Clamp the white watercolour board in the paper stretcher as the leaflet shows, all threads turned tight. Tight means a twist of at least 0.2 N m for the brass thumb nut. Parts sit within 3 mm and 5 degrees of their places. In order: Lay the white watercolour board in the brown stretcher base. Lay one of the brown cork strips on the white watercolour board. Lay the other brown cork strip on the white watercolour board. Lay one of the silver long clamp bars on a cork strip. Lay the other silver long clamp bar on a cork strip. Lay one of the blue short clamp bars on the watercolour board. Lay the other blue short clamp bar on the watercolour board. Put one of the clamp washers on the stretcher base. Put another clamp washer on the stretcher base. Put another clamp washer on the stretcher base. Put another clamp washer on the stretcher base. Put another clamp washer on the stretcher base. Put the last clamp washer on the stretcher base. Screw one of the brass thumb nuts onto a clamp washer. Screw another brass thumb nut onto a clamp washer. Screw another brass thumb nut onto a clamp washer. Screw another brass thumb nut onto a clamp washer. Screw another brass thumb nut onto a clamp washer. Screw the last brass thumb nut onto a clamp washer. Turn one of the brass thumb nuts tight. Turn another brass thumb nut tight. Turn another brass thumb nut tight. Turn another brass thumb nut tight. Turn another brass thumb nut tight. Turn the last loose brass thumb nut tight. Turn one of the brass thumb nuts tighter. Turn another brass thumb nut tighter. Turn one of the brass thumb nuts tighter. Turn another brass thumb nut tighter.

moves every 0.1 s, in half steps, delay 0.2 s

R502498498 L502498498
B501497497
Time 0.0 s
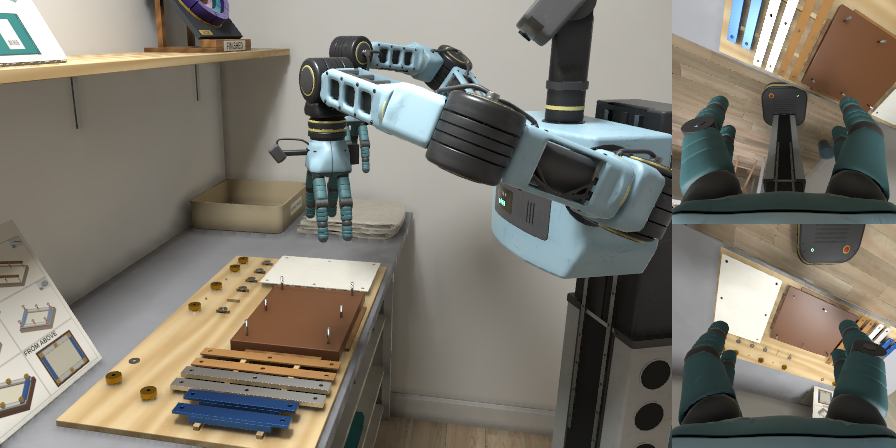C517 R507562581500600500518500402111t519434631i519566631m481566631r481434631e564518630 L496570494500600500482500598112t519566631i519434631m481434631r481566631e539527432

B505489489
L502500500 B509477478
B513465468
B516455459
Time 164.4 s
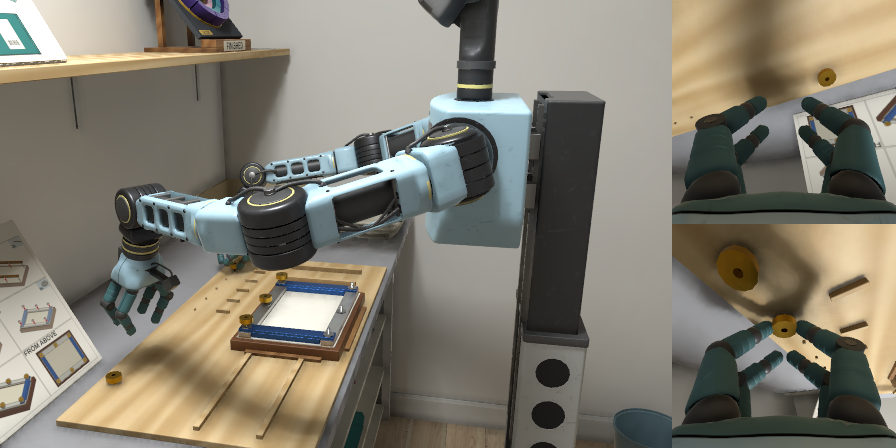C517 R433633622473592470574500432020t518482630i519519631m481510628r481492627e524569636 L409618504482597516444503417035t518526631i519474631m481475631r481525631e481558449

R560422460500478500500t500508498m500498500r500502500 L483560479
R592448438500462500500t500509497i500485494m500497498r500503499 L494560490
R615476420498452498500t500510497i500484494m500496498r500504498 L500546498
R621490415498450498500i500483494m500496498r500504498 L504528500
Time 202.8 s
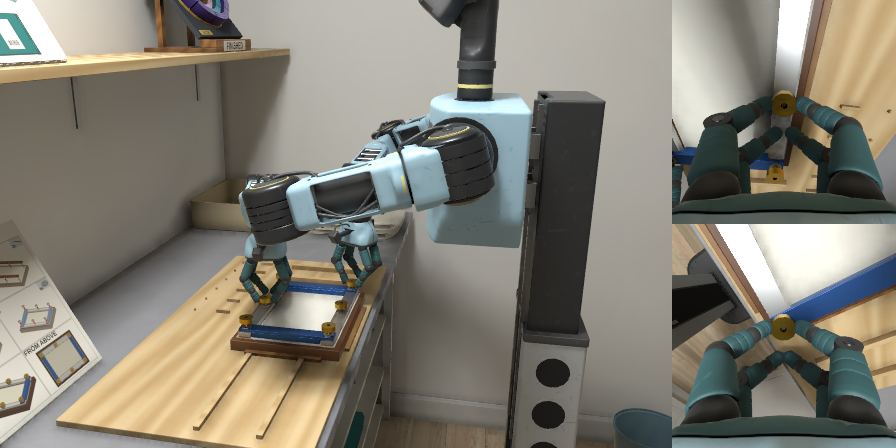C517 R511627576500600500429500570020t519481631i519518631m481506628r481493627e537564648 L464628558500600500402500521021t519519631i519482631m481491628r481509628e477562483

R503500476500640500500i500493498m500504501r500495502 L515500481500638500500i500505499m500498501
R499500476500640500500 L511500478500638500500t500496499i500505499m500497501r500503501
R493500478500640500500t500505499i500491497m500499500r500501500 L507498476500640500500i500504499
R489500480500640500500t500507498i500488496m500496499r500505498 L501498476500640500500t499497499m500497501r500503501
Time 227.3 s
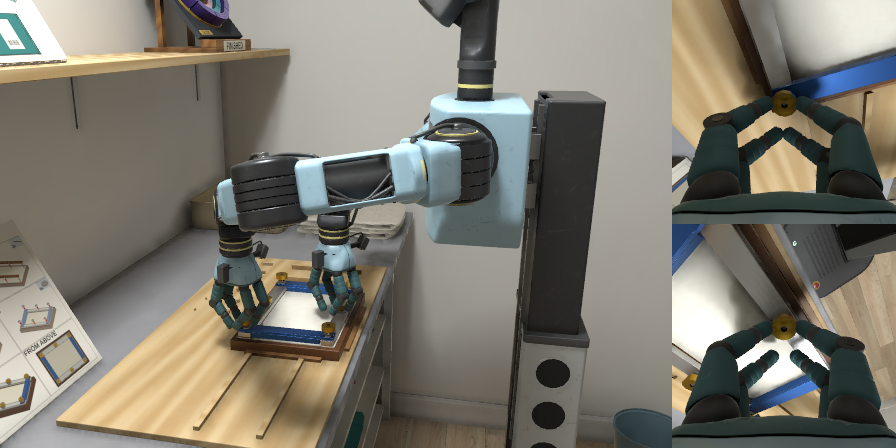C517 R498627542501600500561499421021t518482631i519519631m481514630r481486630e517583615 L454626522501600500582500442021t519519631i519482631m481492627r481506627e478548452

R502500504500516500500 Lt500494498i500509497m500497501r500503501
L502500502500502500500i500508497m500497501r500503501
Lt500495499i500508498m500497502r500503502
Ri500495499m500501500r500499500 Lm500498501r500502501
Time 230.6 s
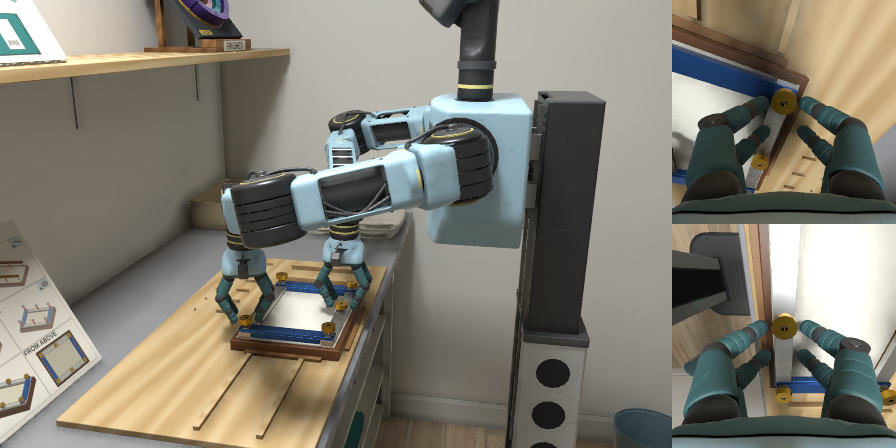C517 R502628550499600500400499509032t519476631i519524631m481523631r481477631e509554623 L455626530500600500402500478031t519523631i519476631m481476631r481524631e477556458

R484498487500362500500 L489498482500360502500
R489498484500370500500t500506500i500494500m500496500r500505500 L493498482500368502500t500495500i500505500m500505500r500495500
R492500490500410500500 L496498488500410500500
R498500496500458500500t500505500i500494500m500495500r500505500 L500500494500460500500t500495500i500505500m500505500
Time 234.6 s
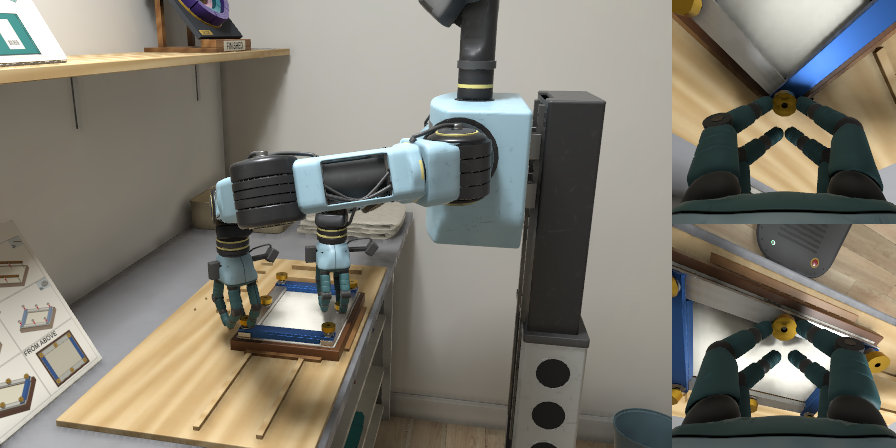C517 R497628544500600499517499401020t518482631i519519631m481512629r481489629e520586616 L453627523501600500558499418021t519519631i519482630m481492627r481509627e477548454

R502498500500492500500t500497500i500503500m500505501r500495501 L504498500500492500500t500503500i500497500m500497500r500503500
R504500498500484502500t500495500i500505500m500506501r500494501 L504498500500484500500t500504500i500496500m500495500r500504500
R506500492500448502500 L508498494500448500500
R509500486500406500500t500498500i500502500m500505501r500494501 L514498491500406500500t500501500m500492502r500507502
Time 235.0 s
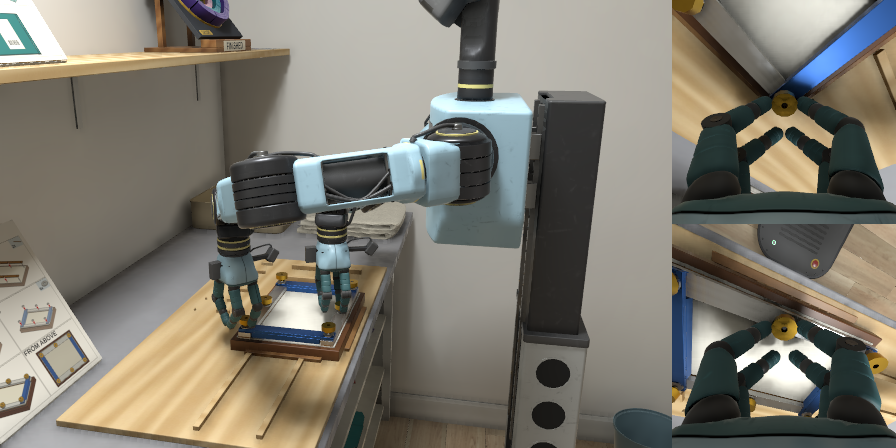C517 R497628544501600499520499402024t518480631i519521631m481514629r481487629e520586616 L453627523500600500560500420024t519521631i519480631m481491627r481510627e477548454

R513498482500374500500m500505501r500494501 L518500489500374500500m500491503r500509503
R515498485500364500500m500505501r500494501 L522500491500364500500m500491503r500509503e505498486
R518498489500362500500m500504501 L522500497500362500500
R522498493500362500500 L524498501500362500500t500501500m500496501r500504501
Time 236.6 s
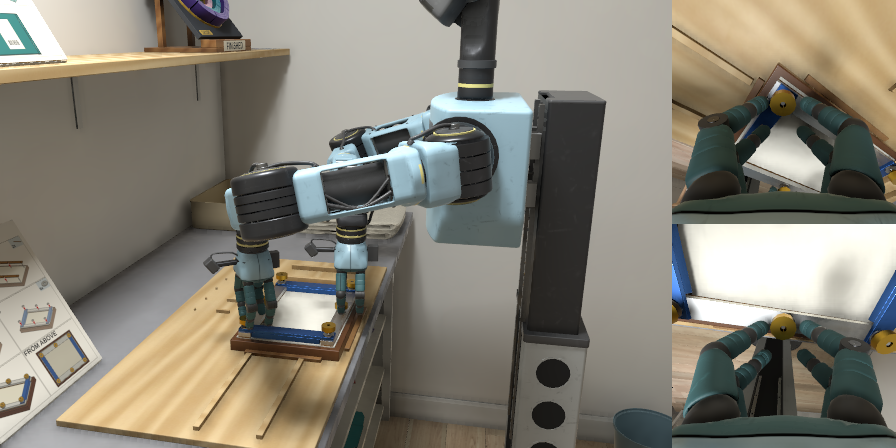C517 R506628545500600500495500600031t518477631i519524631m481523631r481477631e510563620 L460626528500600500452500588032t519524631i519476631m481476631r481523631e477553455

R487498516500360500500 L484498507498362500500
R486498511500362500500 L480498503500360502500
R482500507500362500500 L480500497500362502500
R480500503500362500500 L480500493500362500500
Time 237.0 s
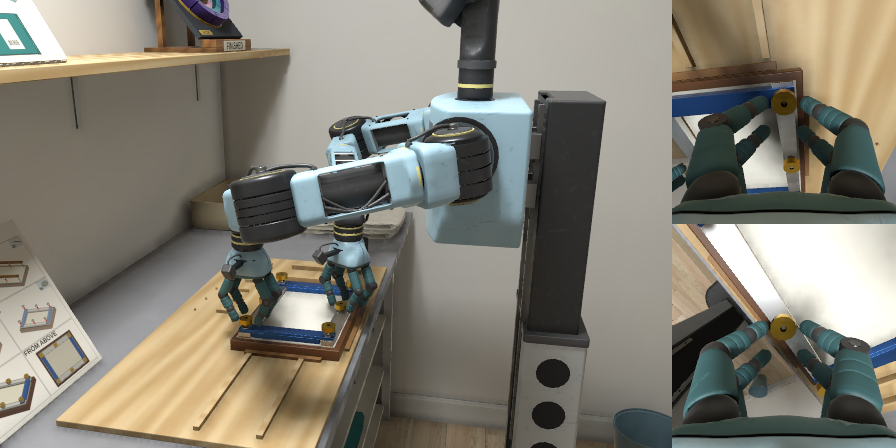C517 R505628549499600500422499562031t518477631i519524631m481523631r481477631e509557623 L458626530500600500403500522032t519524631i519476631m481476631r481523631e477554458

R480498499500360500500 L482498489500362500500
R480498495500360500500 L487498485500360500500
R484498491502360500500 L491498484500360500500
R484500487500370500500t500504500i500494499m500495500r500504500 L493500482500368500500t500496501i500506500m500505500r500496501
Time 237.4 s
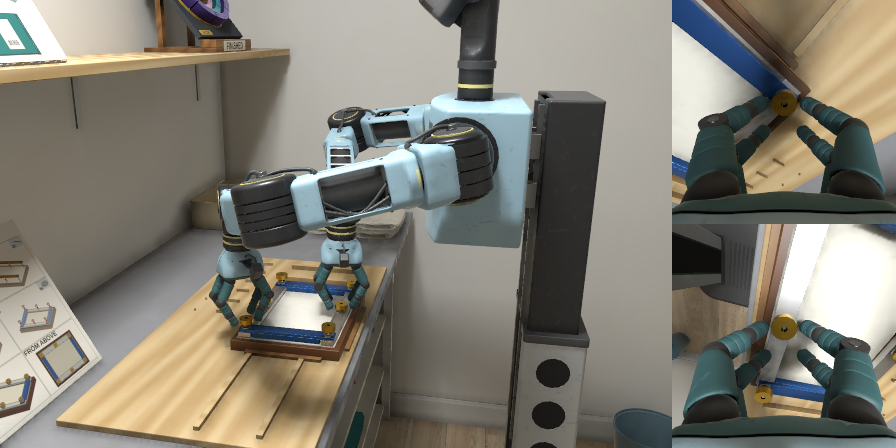C517 R501628549500600500401499483031t518477631i519524631m481523631r481477631e508552623 L454627529500600500418500442032t519524631i519476631m481476631r481523631e477556458

R492500490500412500500 L497500486500412500500
Rt500504500i500495500m500495500 Lt500495500i500506500m500505500r500495500
R502498500500492500500t500501500i500497500m500497500 L502498500500494502500i500505499m500504499r500496499
R504498502500514500500t500507497i500487495m500488495r500512496 L502498504500514502500t500491497i500514495m500513496r500487496
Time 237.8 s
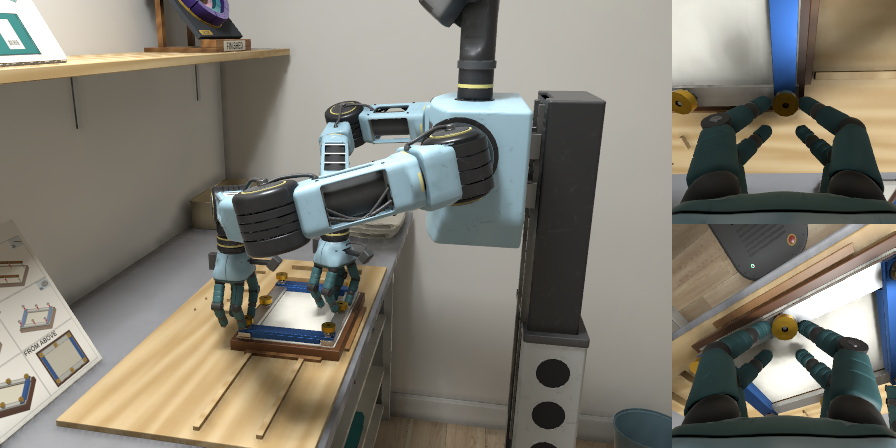C517 R498628548500600500441500419025t518480631i519521631m481520631r481479631e506549620 L452627526501600500482500402026t519522632i519480632m481479631r481521631e478558456

R510498506500554500500t500514494i500477490m500479490r500521491 L506498510500554500500t500486495i500521491m500519492r500481492e496490510
R516500511500596500500t500515493i500475488m500478489r500522489 L507498514500594500500t500487495i500519492m500516493r500484493
R520498513500626502500t500515494i500476489m500486493r500515493 L513498519500626500500t500490496i500515494m500506497r500494497
R522498509500636502500t500513496i500478491m500492497r500509497 L517498517500636500500t500492498i500512496m500499501r500501501
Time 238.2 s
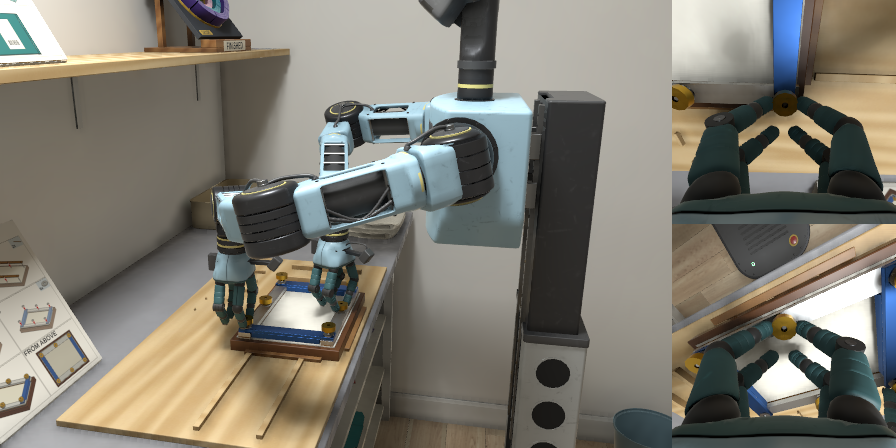C517 R498628548500600500436500423020t518482630i519518630m481509627r481490628e506549620 L452627527500600500476500403020t519519631i519483631m481491628r481509628e478558456

R524498505500640500500i500479491m500493497r500507497 L519498515500638500500t500494498i500510496m500497501r500503501
R524498501500640500500t500512497i500480493m500494498r500506498 L522498511500638500500m500497501r500503501
R524498497500640500500t500511496i500482493m500495498r500505498 L524498505500640500500t500495498i500508497m500497501r500503501
R522500491500640500500t500509497i500484494m500497499r500502499 L524498501500640500500
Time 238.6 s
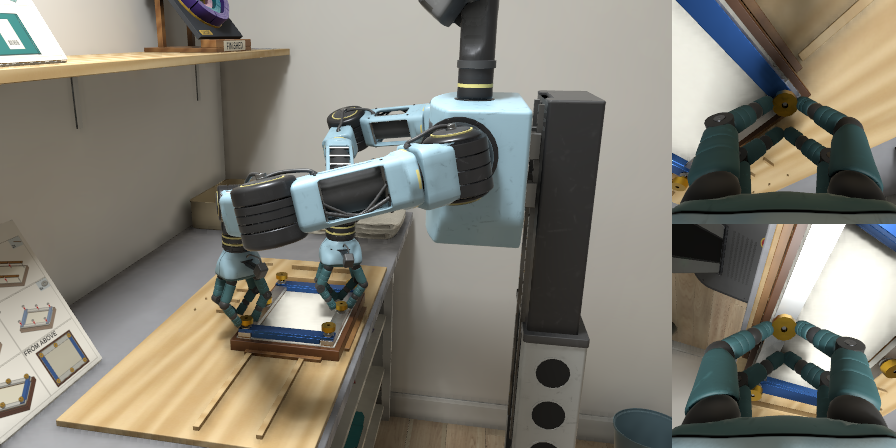C517 R501628549499600500400499491019t518483630i519518630m481505626r481494626e508553623 L454627529500600500414500448021t519519631i519482631m481492627r481508627e477556458

R519500487500640500500t500507497i500487495m500500501r500500501 L522498497500640500500t500494498i500510496m500500501r500500501e498486496
R517500485500640500500t500506498i500489496m500502501r500498501 L522498493500638500500t500492498i500512496m500502499r500498499e498482494
R513500482500640500500t501505499i500491497m500503501r500497501 L518496489500638500500i500514495m500504498r500496498e500484488
R509500480500640500500i500492498m500503501r500497501 L517498485500638500500
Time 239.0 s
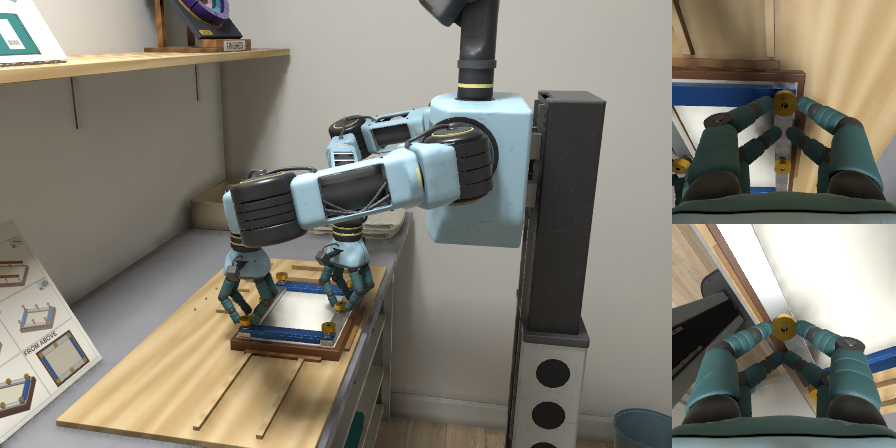C517 R505628548500600501427500569020t518482630i519518631m481506627r481493627e509558623 L458627530500600500405500530021t519519631i519482631m481490628r481510628e477555458

R505500478500640502500t500505499 L513498482500640500500i500513496m500501500r500499500
R499500480500640502500 L509498480500640500500t500494498i500512496m500499501r500501501
R495500482500640500500m500501501 L505498480500640500500i500511496m500498501r500502501
R491500484500640500500t500504499i500493498m500502501r500498501 L501498480500640500500t500495499i500510497m500498501r500502501
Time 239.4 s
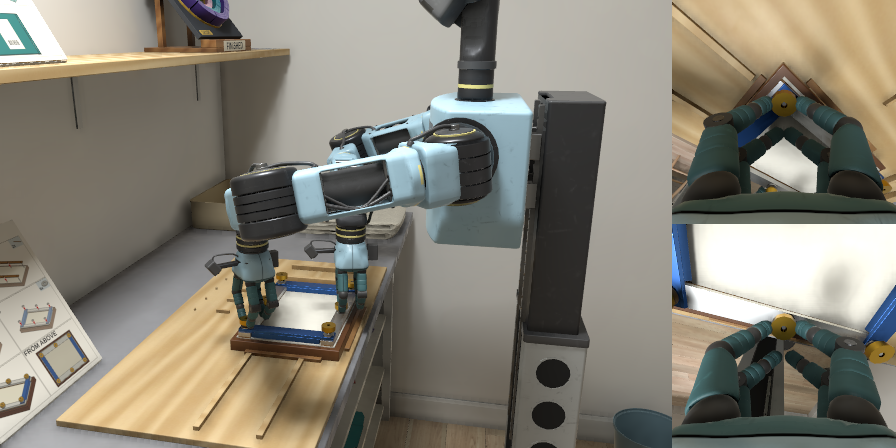C517 R506628545500600500504500600021t519482631i519519631m481509628r481490628e510565620 L461627527500600500459500591021t519518631i519482631m481493627r481507627e477552455

R487500485500640500500i500494498 L495498482500640500500t499496499m500497501r500503501
R484500489500640500500m500502500 L491498484500640500500i501509497e502486488
R482500493500640500500i500495498r500498500 L487498485500638500500m500498501e500486496
R482500497500638502500m500502500 L484498489500638500500t500497499i501508498m500498501r500502501
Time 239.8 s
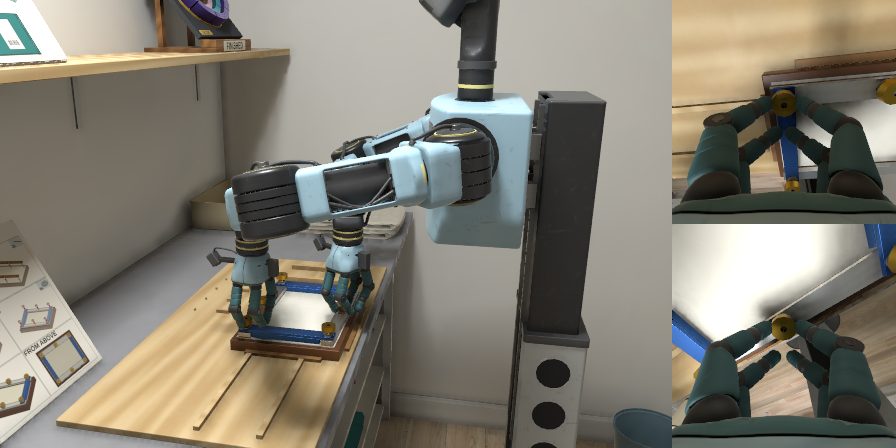C517 R505628541501600500578499563021t518481631i519519631m481511629r481488629e511571617 L461627524500600500541500591021t519519631i519481631m481491628r481509628e478551452

R482500503500638502500i500494498m500501500r500499500 L482498493500638500500
R482500507500640500500t500505498i500492497m500498499r500502499 L482498497500640500500i500508497m500499500r500501500
R484500511500640500500t500507498i500490497m500496499r500504499 L482498501500640500500
R485500515500640500500i500489496m500495498r500505498 L482498507500640500500t500495498i500509497m500501499r500499499
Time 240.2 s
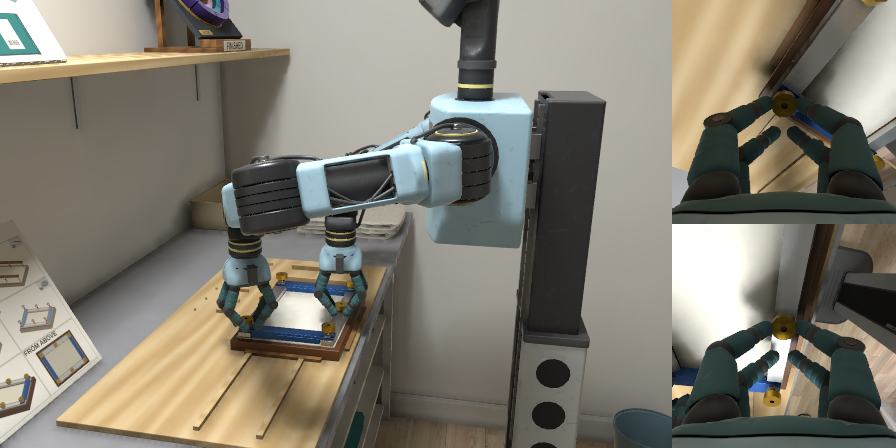C517 R501628540500600500599500484021t518481631i519519631m481512629r481487629e514577616 L458627521500600500595500530022t518519631i519482631m481488629r481511629e478549451

R489500520500640500500t501508497i500488496m500495498r500504498 L484498511500640500500t500494498i500510497m500502499r500498499
R493500520500632500500t501507498m500498499r500502499 L485498513500632500500t500493498i500512496m500504499r500496499
R497500514500592500500t500506498i499490497r500500501 L492498512500592500500t500491497i500514495m500506498r500494498
R502500508m500501501r500499501 L498498506500548500500
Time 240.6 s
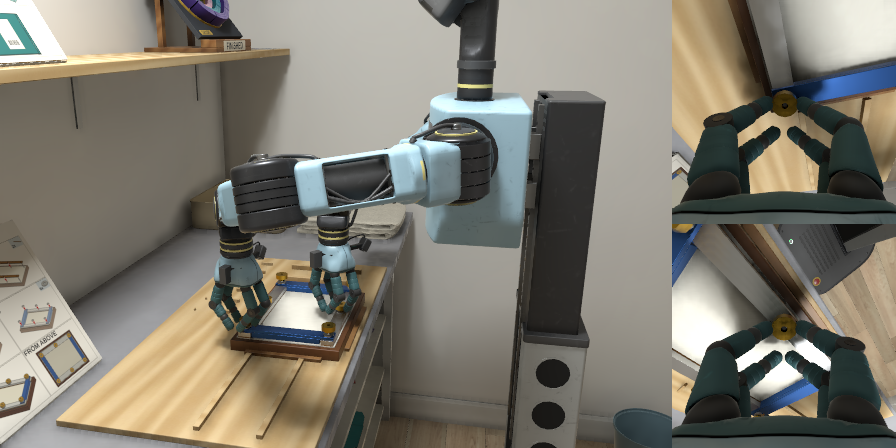C517 R498628542501600499553499415020t518482631i519519631m481508627r481491628e518583616 L454627522501600500586499448021t518519631i519482631m481489628r481511628e478549453

R504498502502514502500i499491497m500502501 Li500513495m500502499r500498499e498496506
Rt500505498r500498500e496494502 Lt500493498i500511496m500499500r500501500
Rt501504499i499492498m500502501 Li500510496
R502500500i499492498m500502501r500498501 Lt500494499i500510497m500498501r500502501
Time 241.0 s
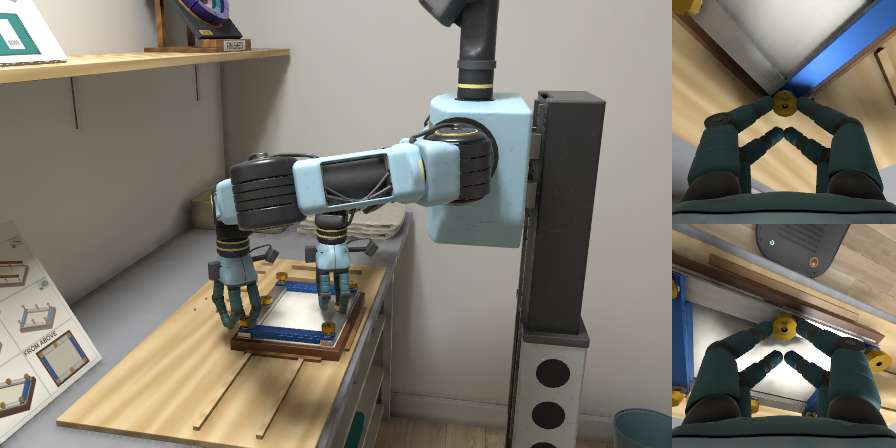C517 R497628544500600499515499401020t518482630i519519631m481508628r481491628e521586616 L453627523501600500558499418020t518519631i519483631m481493627r481507627e477549455

Rt500505499i499490497m500500501r500501500
Rt500505499i500492498m500499500r500501500 Lt500495498i500508497m500499500r500501500
R502500500498498500500t500502499i500498499 L502498500500496500500t500498499i500503499m500501500r500499500
R502500500498494500500t500499500i500501500m500501500r500499500 L504498500500494500500t500501500i500499500m500500499r500500499
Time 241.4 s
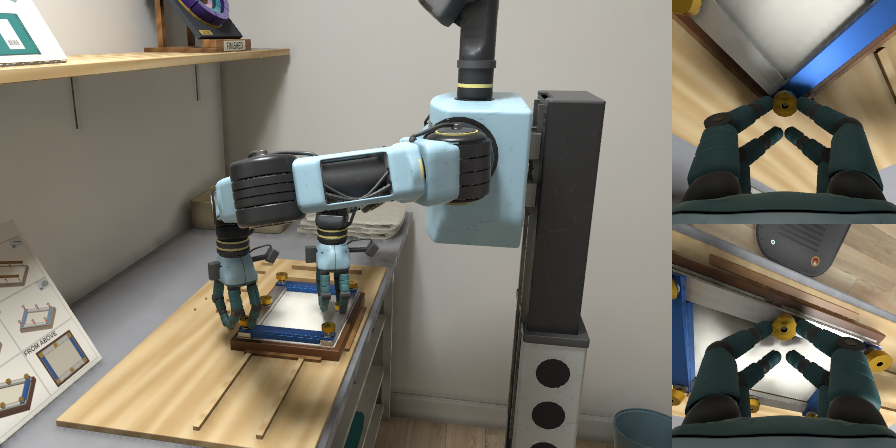C517 R497628544500600500515500401021t519482631i519519631m481510629r481489629e520586616 L453627523501600500558499418021t518519631i519482631m481491628r481509628e477548455

R504500500500492500500t500497500i500504500m500504500r500496500 L504498500500492500500t500503500i500497500m500497500r500503500
R504498498500484500500t500495500i500505500m500505500r500494500 L504498498500484500500t500504500i500496500m500495500r500505500
R506498492500448500500t500496500 L508498494500448502500t500504500
R509498486500406500500t500498500i500502500m500508501r500493501 L514498491500406502500t500501500i500497500m500492502r500508502
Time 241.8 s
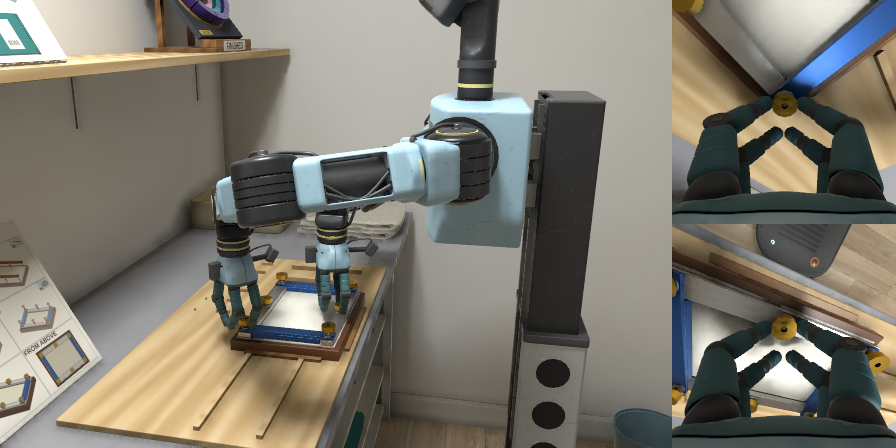C517 R497628544500600499517499402024t518480631i519521631m481510629r481489629e520586616 L453627523501600500560499420024t518521631i519480631m481491627r481509627e477548455

R513500484500374500500m500509502r500493502 L518498489500374500500m500492502r500509502
R515500485500364500500m500508502r500494502 L522500491500364500500m500492503r500508503
R519498487500362500500m500506501r500495501 L524500497500360500500m500494502r500506502e502502492
R520498491500362500500m500503501r500497501 L524500501500360500500m500496501r500504501e502502494
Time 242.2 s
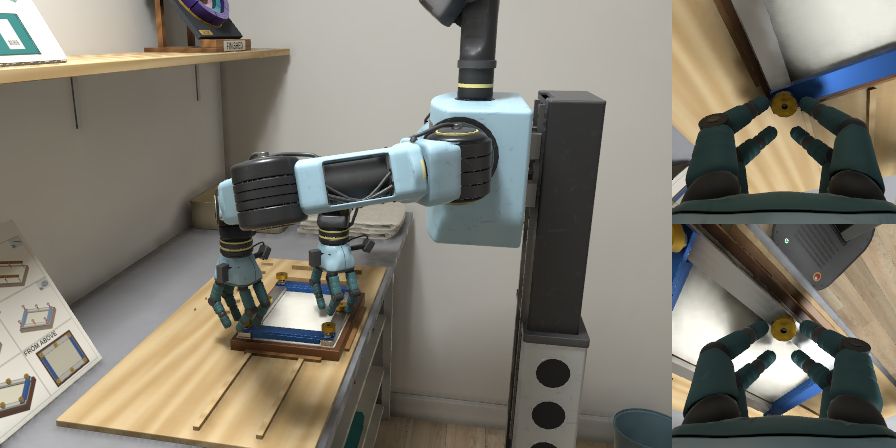C517 R498628542500600500560499420031t518477631i519524631m481518629r481482629e517582616 L454627522500600500589500455031t518524631i519477631m481483629r481517629e478549453

R522498497500362500500 L522498507500360500500e500502500
R524498501500360500500 L522498511500362500500m500498500
R524500505500360500500m500501500 L519498515500362500500
R522500509500362500500 L517498517500360500500
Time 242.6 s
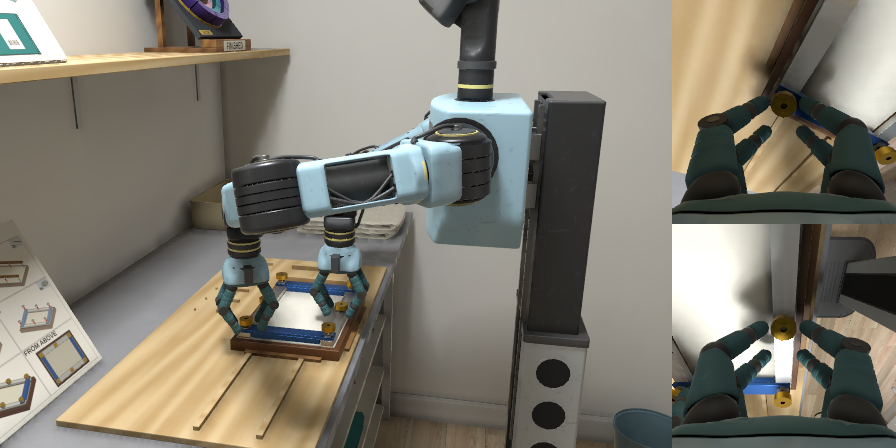C517 R501628540500600500600500491031t518477631i519524631m481523631r481477631e513576616 L458627521500600500593500538031t518523631i519476631m481478631r481523631e478549451

R519498515500362500500 L511498520500360500500
R515498517500362498500 L507500522500360500500
R513498521500360498500 L503500522500362500500
R507500522500362500500 L499500522500362500500e495508520
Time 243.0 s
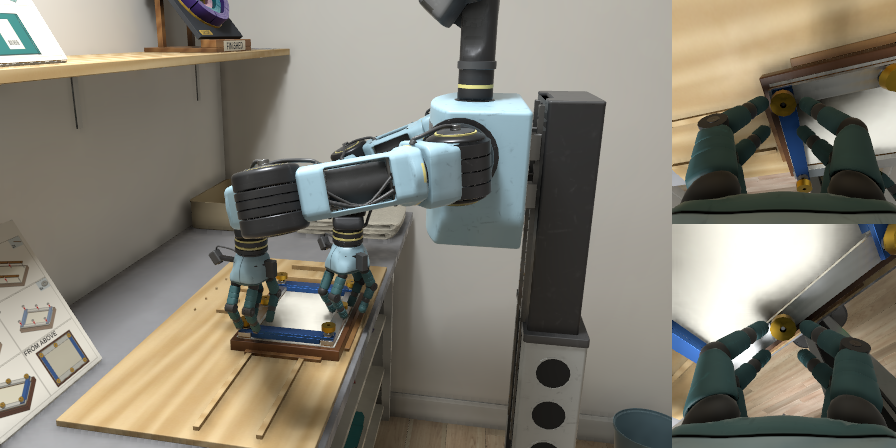C517 R505628542500600500573500569031t518477631i519524631m481524631r481477631e511570617 L461627524500600500533500594031t518523631i519476631m481476631r481523631e478551452

R505500522500362500500 L493498520500362500500e495506520
R499500522500362500500 L489498518500360500500e495508522
R495498520500360500500 L487498516498360500500e495508522
R491498518500360500500 L484500511498360500500
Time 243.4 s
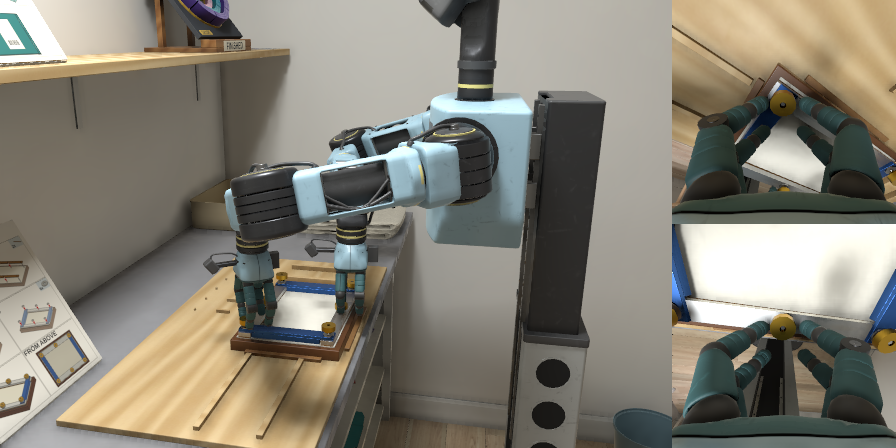C517 R506628545500600500497500600031t518477631i519524631m481524631r481477631e510563620 L460627528500600501452500588031t518523631i519476631m481476631r481523631e477553456

R487498516500360500500 L482498507500362502500
R483500513500362500500 L482498503500362502500
R482500509500362500500 L482500497500362502500
R480500503500362500500 L482500493500360500500
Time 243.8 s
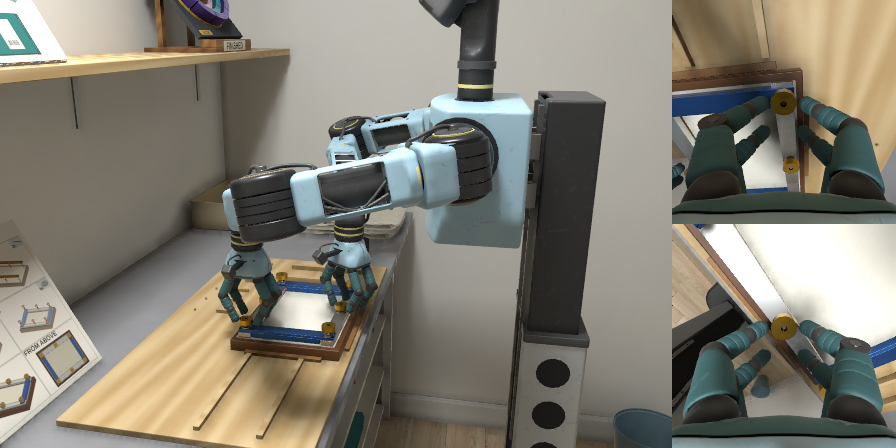C517 R505628548499600500423499564031t518477631i519524631m481524631r481477631e509557623 L457627530500600500402500522031t518523631i519476631m481476631r481523631e477554458

R480498499500360500500 L482500489500360500500
R480498495500360500500 L485498485500360500500
R484498491502360500500 L489498482500362500500e502502492
R484498487500370500500t500504500i500495500m500495500r500505500 L493498482500370500500t500495500i500505500m500504500r500496500
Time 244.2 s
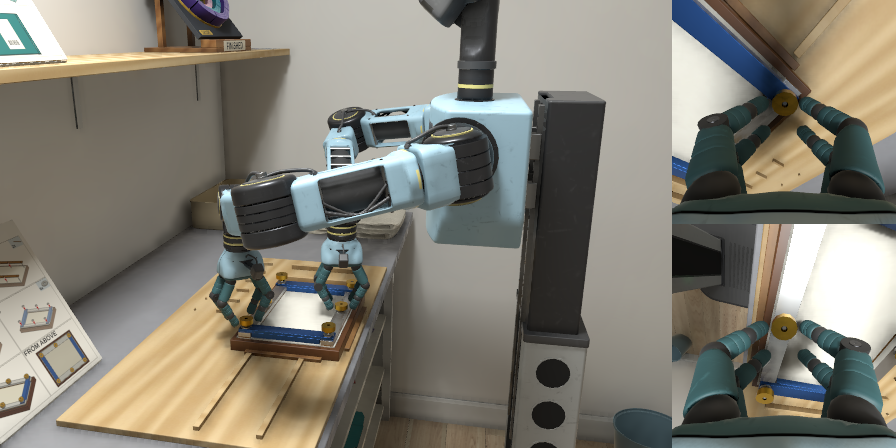C517 R501628549499600500401499485031t518477631i519524631m481524631r481477631e508552623 L454627529500600500419500441031t518523631i519476631m481476631r481523631e477556458

R492500490500410500500 L497498486500412500500
R496500496500458500500t500504500i500495500r500505500 L500500494t500495500i500505500m500504500
R502500500500494500500t500501500i500497499m500497499r500503499 L502500500500494500500t500499500i500501500m500501500r500499500
R504498504500514500500t500508497i500486495m500487495r500513495 L504500504500514500500t500495498i500509497m500507498r500493498
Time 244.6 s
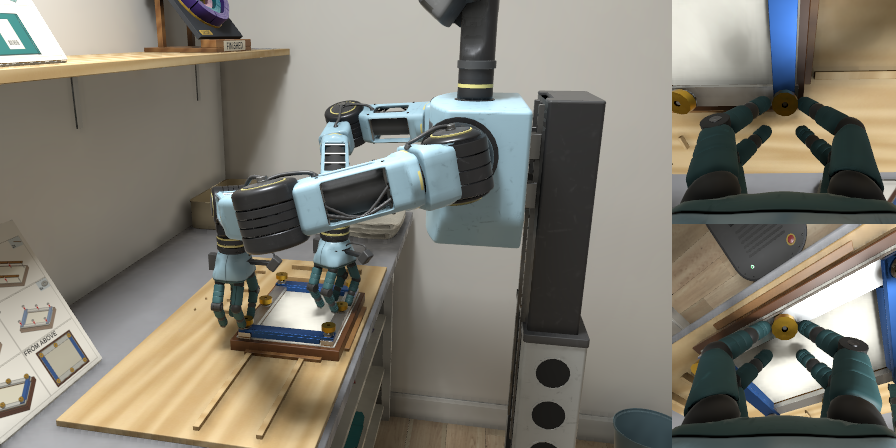C517 R498628548500600500439500421025t518479631i519521631m481521631r481480631e506548620 L452627526500600500482500402025t518520631i519479631m481479631r481521631e478557456

R510498506500554500500t500515494i500476490m500477490r500522490 L506498510500554500500t500488495i500519492m500517493r500483493
R516498511500594502500t500517493i500473487m500476489r500524488 L509498514500594500500t500483492i500525488m500524489r500476489
R520498511500626502500t500516494i500474488m500485493r500515493 L513498519500626502500t500484493i500523489m500517492r500483492
R522498509500636500500t500514495i500477490m500491496r500509496 L517498519500636502500t500485494i500523490m500509496r500491496
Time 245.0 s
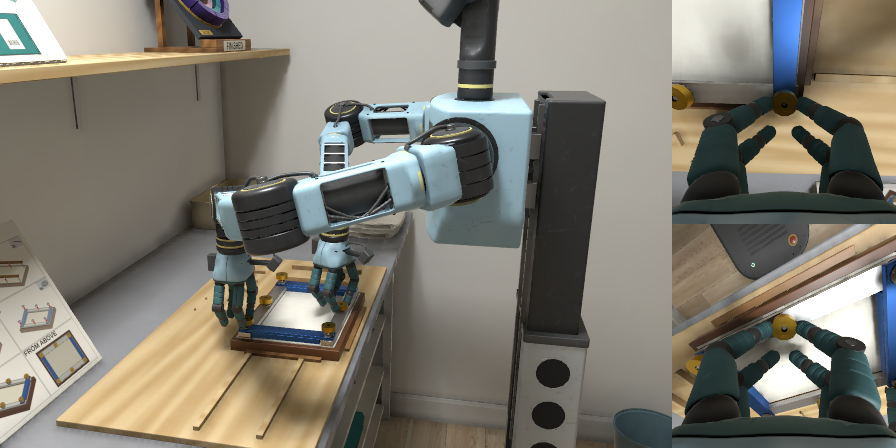C517 R498628548500600500435500424020t518482630i519518631m481509627r481491627e506549620 L452627527501600500476500403021t518519631i519482631m481486629r481514629e478557456

R524498505500638500500t500512496i500480492m500494498r500507498 L521498515500638500500t500486496i500521492m500507498r500494498
R524498501500638500500t500510497i500482493m500496499r500505499 L522498511500638500500t500487496i500520492m500506498
R524500495500640500500t500509497i500484494m500497499r500503499 L524498507500640500500i500519492m500505498r500495498
R522500491500640500500t500508498i500485495m500498500r500502500 L524498501500640500500t500488496i500517493m500503499r500497499
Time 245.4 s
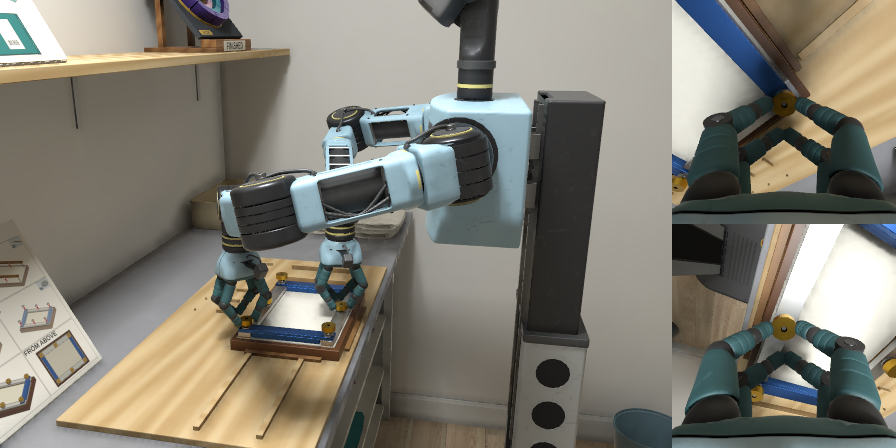C517 R501628549500600500400500492019t518482630i519518631m481506626r481494626e508552623 L454627529500600500415500448019t518518630i519482630m481494626r481506626e477556458

R521498487500640500500t500507498i500487496m500499500r500499500 L524498497500640500500t500490497i500515495m500501500r500499500e498486498
R517498485500640500500t500506498i500489496m500501500r500499500 L522498493500638500500t500491497i500514495m500499500r500500501e498482494
R513500482500638500500t500505499i500490497m500502501r500498501 L520498489500638500500t500492498i500513496m500499501r500501501
R509500480500638502500t500504499i500492497m500504501r500497501 L517498485500638500500t500493498i500512496m500498501r500502501
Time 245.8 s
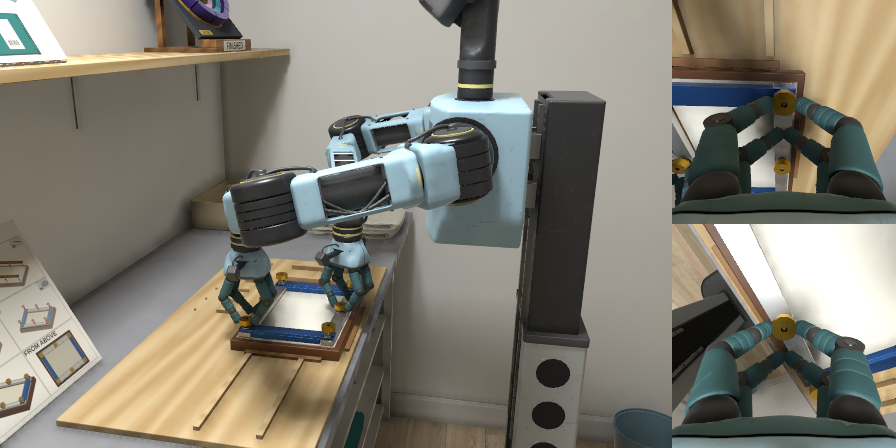C517 R505628548500600501428500570020t518482630i519518631m481507628r481494628e509558622 L458627530500600500405500530020t518518630i519482631m481494627r481507627e477555458

R505500480500638502500i500492498r500497501 L513498482500640500500t500494498i500511496m500497501
R499500480500640502500i500493498m500503501r500497501 L509498480500640500500i500510497m500497501r500503501
R495500480500640500500 L505498480500640500500t500495499i500509497m500496501r500504501
R491500482500640500500t501506498i500492497m500499500r500499500 L499500480500638500500i500509497
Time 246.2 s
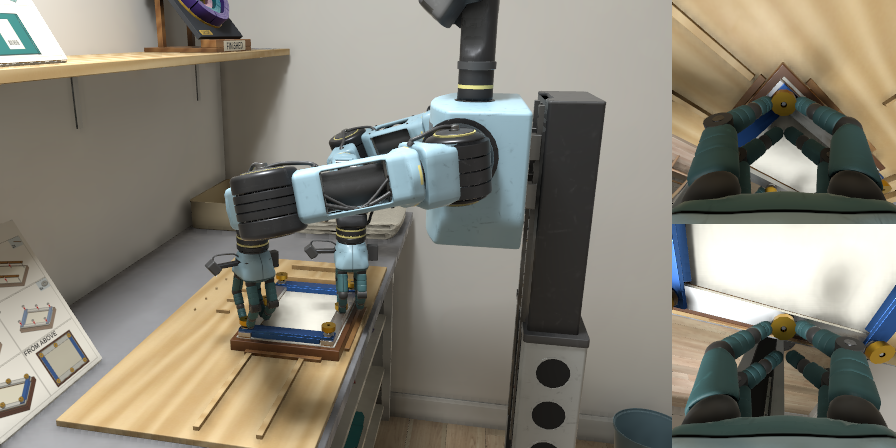C517 R506628545500600501504499600021t518481631i519518631m481510628r481491628e510565620 L461627527500600500459500591021t519518631i519481631m481491628r481508628e477552455

R487500485500640500500i500491497r500501499 L495500480500638500500m500499500r500502500
R484500489500640500500e508528488 L491498482500640500500i500510497e502486490
R482500493500638500500i500490497r500502499 L487498485500640500500
R482500497500638502500t500507498m500498499 L484500489500640500500
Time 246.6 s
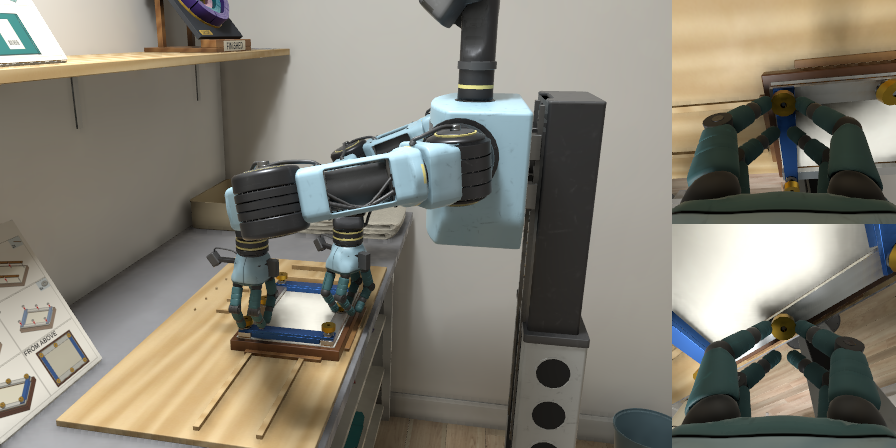C517 R505628541501600500578499563020t519481631i519518631m481511629r481490629e511571617 L461627524500600500540500591021t519518631i519481631m481488628r481512629e478551452

R482500503500638502500 L482500493500638500500t500494498i500511497m500501500r500499500
R482500507500640502500 L480498497500638500500
R483500513500640500500 L480498503500640500500
R485500515500640500500 L482498507500640502500i500510497
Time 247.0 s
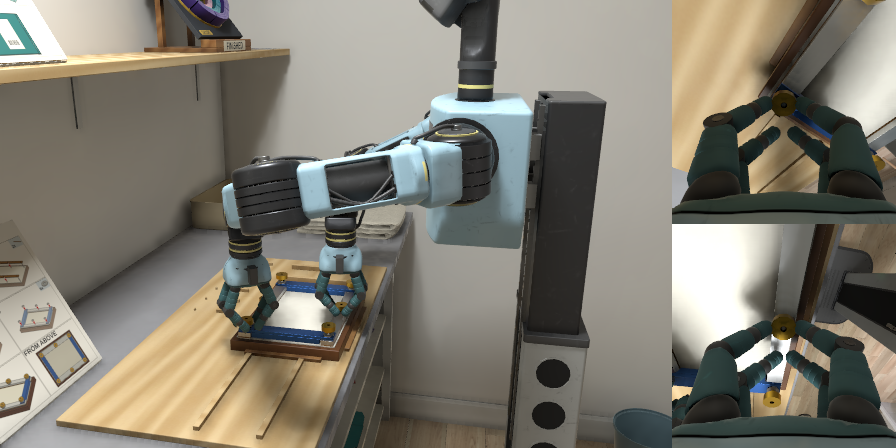C517 R501628540501600500599499484020t519481631i519518631m481509628r481491628e513576616 L458627521500600500595499530021t519518631i519481631m481488628r481512628e479549451

R489500520500638500500 L484500511500640502500e493490518
R493500520500630500500 L485500513500632500500t500494498i500509497m500499500r500501500e493492520
R497498516500592500500 L492498512500592500500i500508497
R502498508500548502500t500506499m500501501 L498498508500548500500
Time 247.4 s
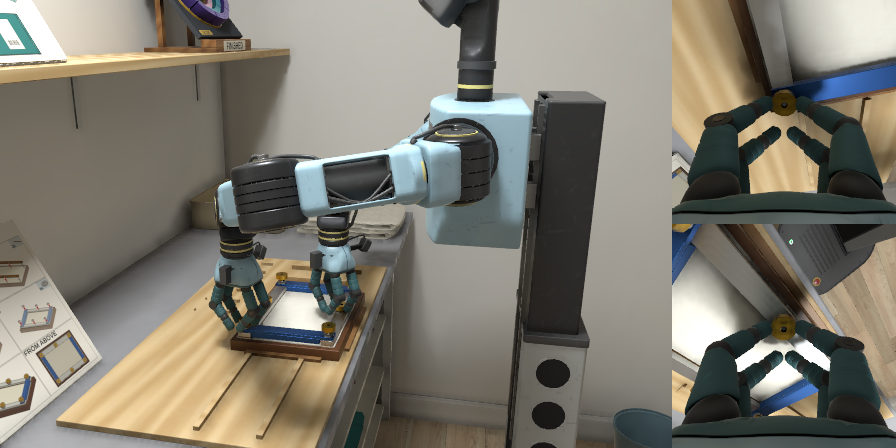C517 R498628542501600500553499415020t519482631i519518631m481509628r481491628e517582616 L454627521500600500586500449021t519519631i519482631m481489628r481511628e478549453

Li500509497r500499500
Rt500505499i500491497m500502501r500499501 Lt500492497i500511496m500502499r500498499
R502500502t500504498i500492497m500502500r500498501 Li500512496m500503499r500497499
Rt500503499i500495498m500502500 Lt500494498i500509497
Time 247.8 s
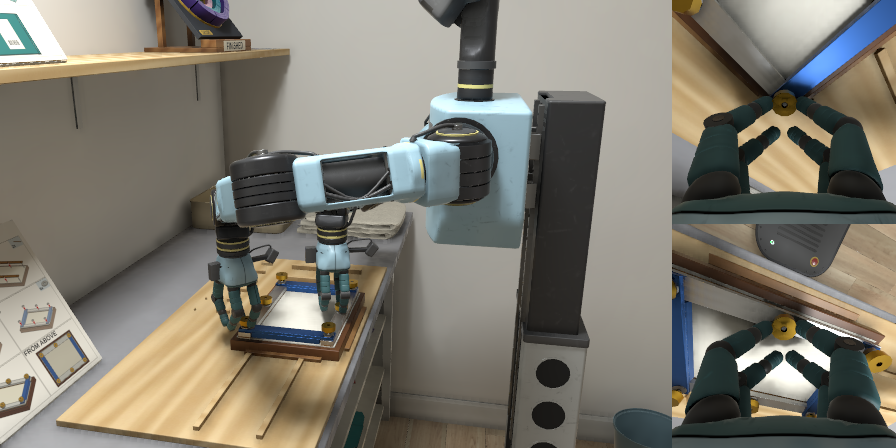C517 R497628544500600499515499401020t519482631i519519631m481509628r481491628e520585617 L453627523501600500558500419021t519519631i519482631m481488628r481512628e477548454

R502500500500496500500t500501500i500498500m500501500r500500499 L504498500500496500500t500498499i500503499m500499500r500500501
R502500500500494500500t500499500i500501500r500500499 L504498500500494500500t500501500i500499500m500497501r500503501
R504500500500492500500t500497500i500503500m500502500r500498500 L504498500500492500500t500503500i500497500m500494501r500505501
R504500498500484500500t500495500i500505500m500504500r500495500 L504498500500484500500t500504500i500496500m500494501r500506500
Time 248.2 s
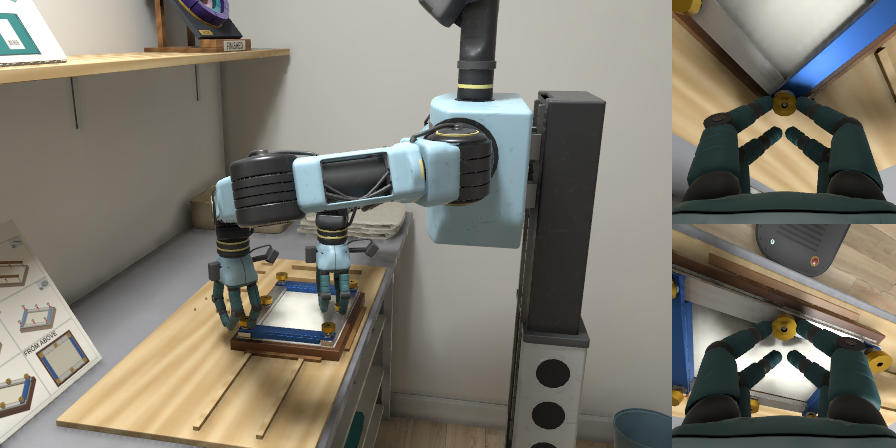C517 R497628544500600499515499401021t518481631i519519631m481511629r481490628e520585617 L453627523500600500558500419021t518519631i519482631m481490628r481509628e477548454

R506498492500446500500t500495500i500505500m500509501r500490502 L508498494500446500500
R509498486500402500500t500498500i500502500m500509502r500490502 L514500491500404500500m500495501r500506501
R513498482500370500500m500508502r500492502 L518500489500372500500m500494502r500507502
R517500485500358500500r500495501 L522500491500362500500i500499500m500494502r500506502
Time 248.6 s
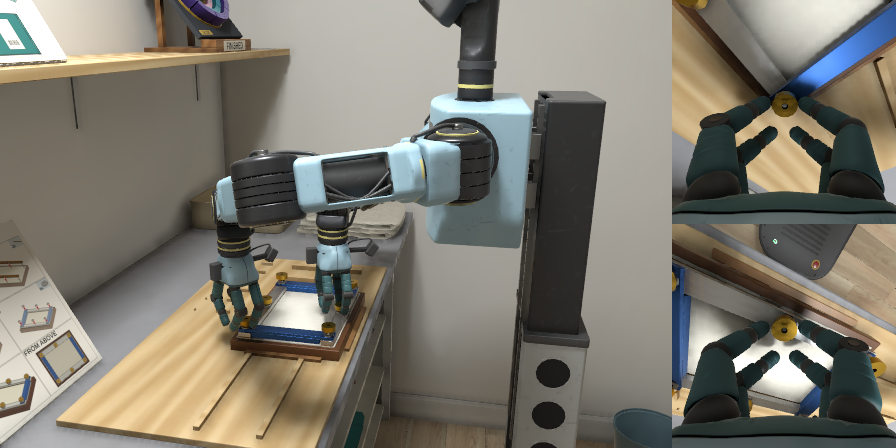C517 R498628544500600499528499404030t518477631i519524631m481515629r481486628e519584616 L453627523501600500568500427029t518523631i519478631m481484629r481515628e477548454

R521500487500354500500m500503501r500496501 L524498497498358500500m500495501r500505501
R522500491500354500500 L524498503498358500500m500497501r500503501e500502500
R524498497500354500500 L524498507500358500500
R524498503500356500500m500501500 L522500511500358500500
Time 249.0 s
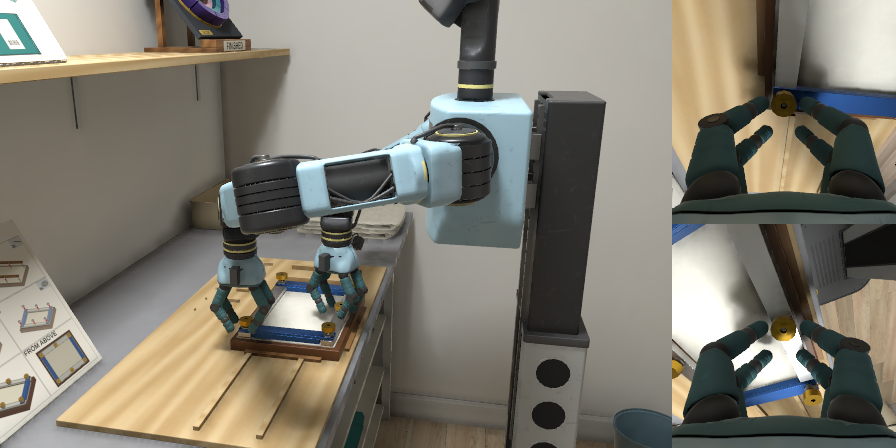C517 R500628541500600500589500455031t518476631i519524631m481522631r481478630e514578616 L456627521500600500600500498031t518524631i519477631m481479631r481521630e478549451

R524498509500356500500 L519500515500358500500m500499500
R522500511500356500500 L515500519500358500500r500501500
R519500515500356498500 L511498520500358500500
R515498519500356498500 L507498522500358500500e495508518
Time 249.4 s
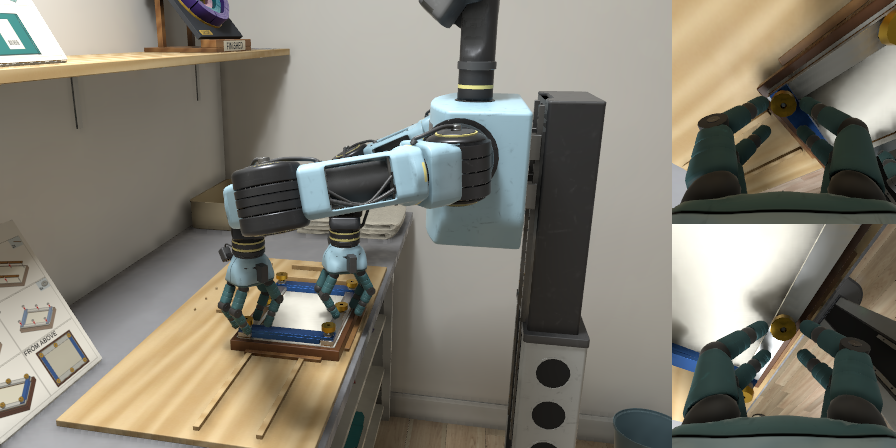C517 R504628541500600500592500540031t518476631i519524631m481523631r481477631e511572617 L460627523500600500567499574031t518524631i519477631m481477631r481523631e478550451

R511498522500354500500 L503498522500358500500e493504524
R507498524500354500500 L497498522500358500500e493506526
R501500522500354500500 L491500520500358500500
R495498522500356500500 L489500518500358500500
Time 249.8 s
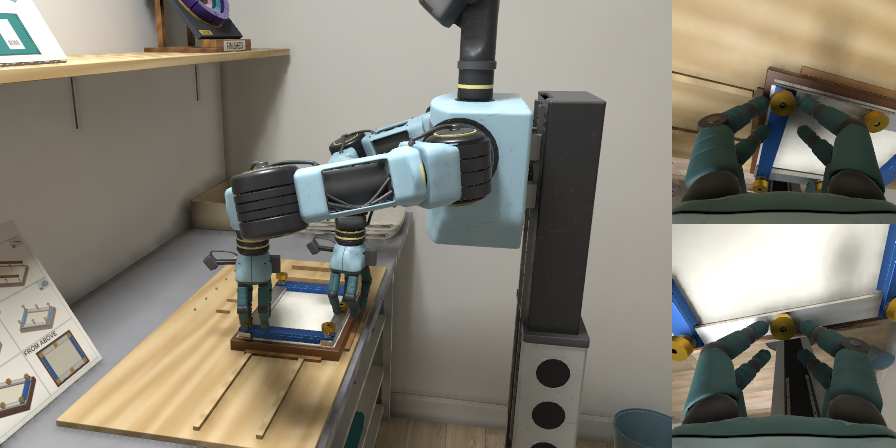C517 R506628544500600500527499596031t518476631i519524631m481524631r481476631e510566619 L461627526500600500487500599031t518524631i519477631m481476631r481524631e478552454

R491500520500356500500 L485500513500358500500
R487500518500356500500 L484498511500358500500
R483500513500354500500 L480498507498358500500
R482498509500354500500 L480498501498358500500
